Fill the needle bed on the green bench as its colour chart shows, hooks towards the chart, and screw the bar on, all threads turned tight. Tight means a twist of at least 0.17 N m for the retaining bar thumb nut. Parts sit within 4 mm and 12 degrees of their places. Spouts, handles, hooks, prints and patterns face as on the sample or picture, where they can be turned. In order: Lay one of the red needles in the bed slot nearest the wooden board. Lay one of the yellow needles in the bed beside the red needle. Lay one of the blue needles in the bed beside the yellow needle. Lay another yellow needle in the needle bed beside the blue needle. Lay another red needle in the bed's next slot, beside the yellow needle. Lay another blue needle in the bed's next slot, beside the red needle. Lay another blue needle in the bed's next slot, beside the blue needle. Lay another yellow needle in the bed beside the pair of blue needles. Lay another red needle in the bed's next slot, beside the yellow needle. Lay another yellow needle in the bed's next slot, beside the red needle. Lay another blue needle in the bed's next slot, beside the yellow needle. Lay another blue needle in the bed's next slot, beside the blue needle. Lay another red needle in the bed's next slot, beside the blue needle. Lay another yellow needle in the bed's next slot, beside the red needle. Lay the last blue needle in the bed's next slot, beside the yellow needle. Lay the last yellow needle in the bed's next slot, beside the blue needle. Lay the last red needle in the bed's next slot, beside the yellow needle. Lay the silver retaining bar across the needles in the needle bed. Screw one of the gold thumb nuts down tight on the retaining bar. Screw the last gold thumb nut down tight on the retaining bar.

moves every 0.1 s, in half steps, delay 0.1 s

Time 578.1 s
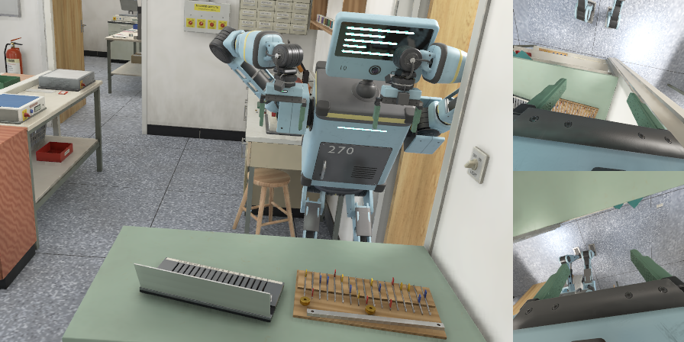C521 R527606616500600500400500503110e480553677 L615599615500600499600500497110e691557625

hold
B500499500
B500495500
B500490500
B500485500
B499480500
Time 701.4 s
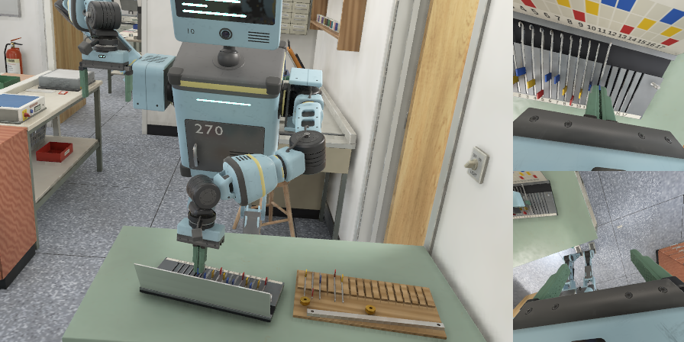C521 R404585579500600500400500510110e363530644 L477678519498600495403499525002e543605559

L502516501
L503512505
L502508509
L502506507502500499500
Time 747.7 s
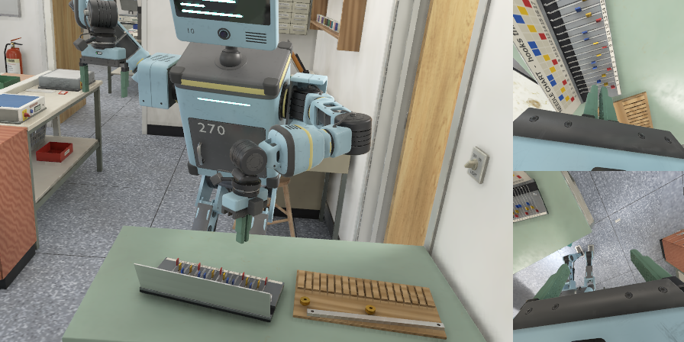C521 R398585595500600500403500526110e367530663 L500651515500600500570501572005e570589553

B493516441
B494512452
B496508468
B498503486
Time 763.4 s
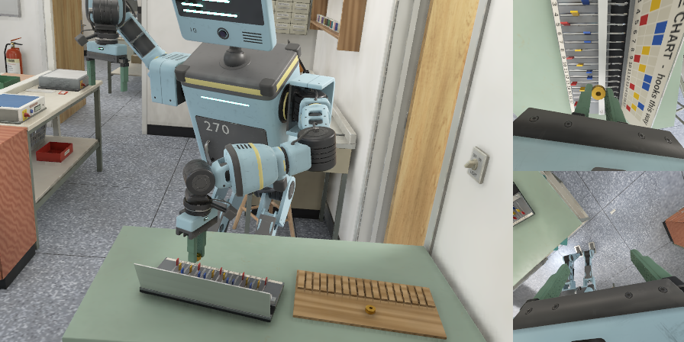C521 R394585614500600500409500542110e378531689 L472665515500600500458500409023e547597542

L394516520498446501500e393508523
L415530515499458502500
L452542509499474502500
L482538503
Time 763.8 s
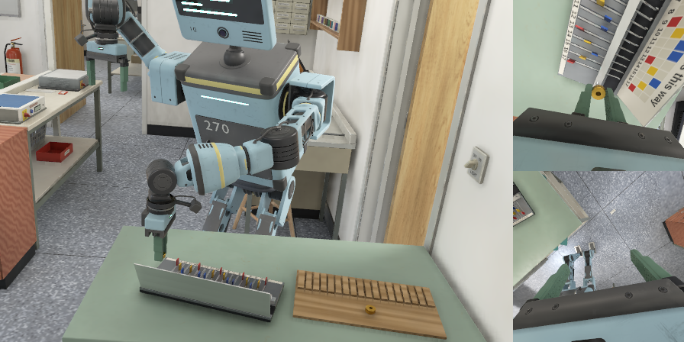C521 R394585614500600500409500542110e378530689 L450670520499600500493500400023e524600546

L499522498
hold
hold
L500500500
hold
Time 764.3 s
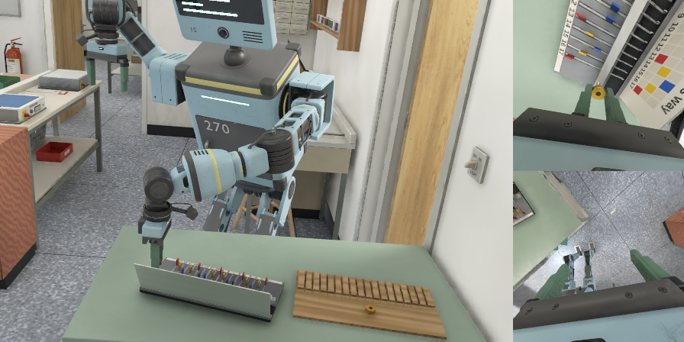C521 R394585614500600500409500542110e378530689 L450674520499600499495499400023e521603548

L502506501
L501512502
L502514501
L500510500
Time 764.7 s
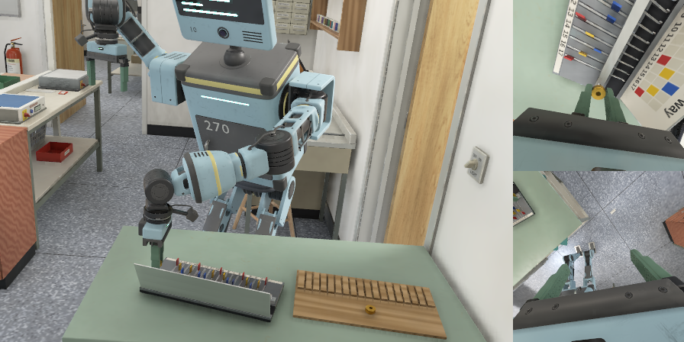C521 R394585614500600500409500542110e378530689 L450676520498600499495499400023e521603548

L500508500
L500508500
L500510500
L500510500
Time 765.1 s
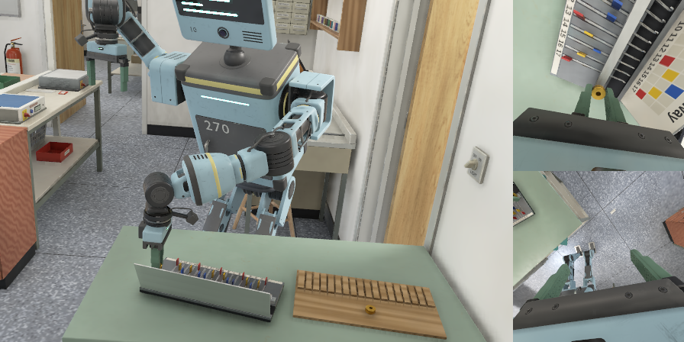C521 R394585614500600500409500542110e378530689 L450678520498600499495499400023e521604548

L499504502500498500500
L499502502
L499502502500500500500
hold
L499502502500506500500
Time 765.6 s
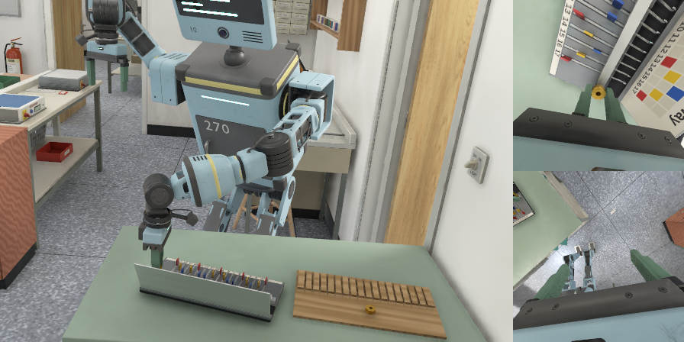C521 R394585614500600500409500542110e378530689 L450678519499600499495499400023e520605548

L499502502500534500500
L499504502500566500500
L499504502498592499500
L501504502498608499500
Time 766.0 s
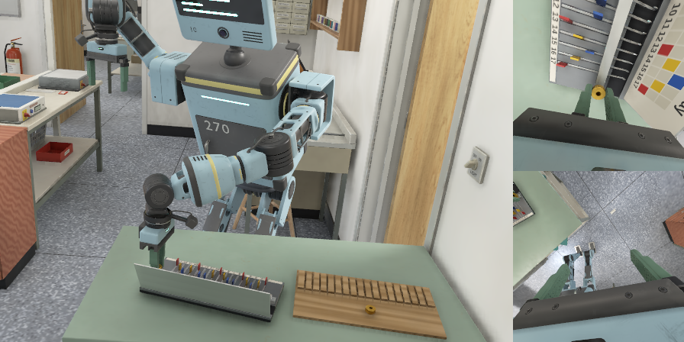C521 R394585614500600500409500542110e378530689 L450678519499600499471499404023e520605548

L501504502499616498500
L501504502499618498500
L501504504499618498500
L501504504501616498500
